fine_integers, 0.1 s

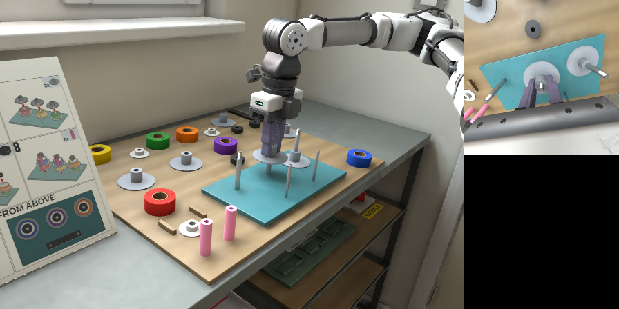R 612 48 83, 0 0 -100, -1 -100 0, 22. Base. Camera 185 676 404, 59 -70 -41, -74 -67 7
61157,4797,8322,31391,-204,-13,2155,0,0,0

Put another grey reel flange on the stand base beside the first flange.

61155,4796,5722,31398,-202,12,1226,-6,-9,1
